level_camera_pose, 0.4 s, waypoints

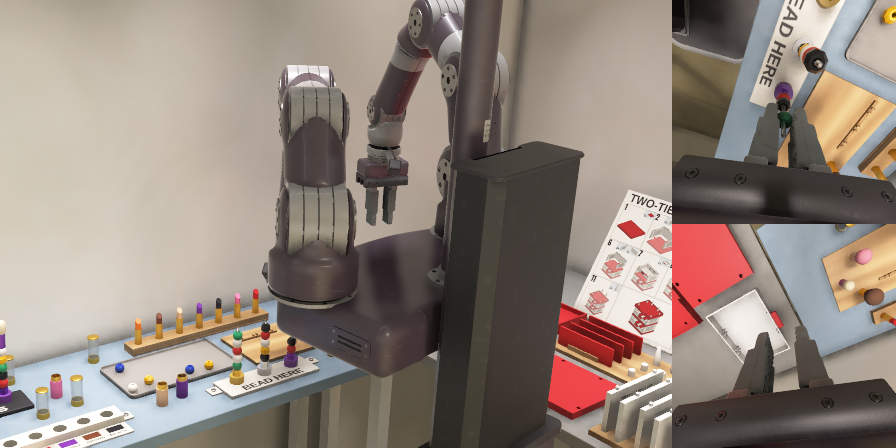R 122 661 1965, 0 100 -1, -93 0 -38, 26. L -42 805 1749, 0 100 -1, -79 1 62, 16. Base. Camera 902, 2 33 94, 100 -5 0
R531665741500600499407500462026 L489701687500600499421501562016 B500500500

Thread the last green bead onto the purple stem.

L489705687500600499421500562011
